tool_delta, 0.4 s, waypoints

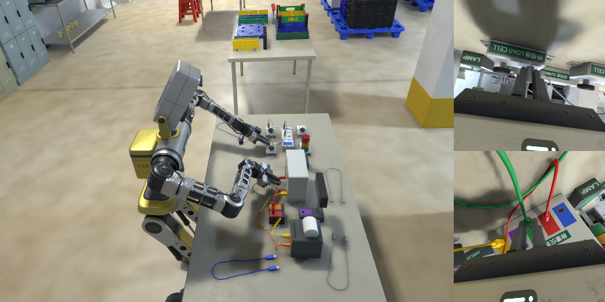R 176 1159 1259, 74 65 15, 7 -31 95, 12. L 160 1159 1598, 80 59 -6, 8 0 100, 13. Base. Camera 1208, -4 60 80, 100 7 0

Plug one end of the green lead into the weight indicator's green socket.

R492498506500500500488 L500500501500500500487 B500500500
